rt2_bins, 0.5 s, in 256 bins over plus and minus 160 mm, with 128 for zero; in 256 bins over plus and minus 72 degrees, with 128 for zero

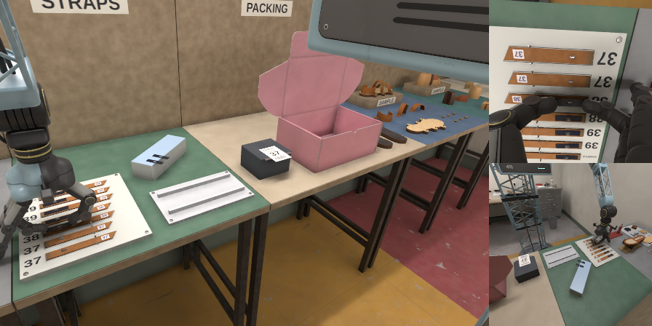R 659 393 24, -1 0 -100, 14 99 0, 38, tips 0 -33 157, 30 107 170, 0 28 159, -30 112 167. Base. Camera 12 442 496, 64 -60 -49, -66 -75 5

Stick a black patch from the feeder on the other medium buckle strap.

0 128 128 124 128 128 128 216 128 128 128 128 128 128 128 128 128 128 128 128 128 128 128
